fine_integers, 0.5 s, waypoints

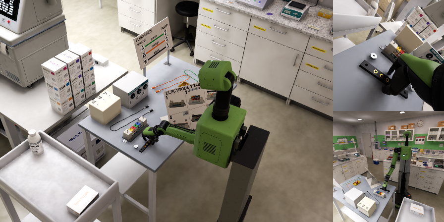R 532 -254 896, 2 -10 -100, 99 -10 3, 22, tips 15 21 124, 15 73 125, 6 43 74, -10 40 66. Base. Camera -228 1077 2586, 32 -66 -68, -88 -46 3
53203,-25410,89574,22643,20499,-756,2166,1490,2126,12428,1517,7257,12526,640,4327,7417,-987,4025,6642,0,0,0

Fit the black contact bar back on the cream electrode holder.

53134,-25437,89446,22651,20444,-803,1332,1469,2719,12440,1524,6503,12531,652,4370,7364,-988,4007,6660,-3,0,0
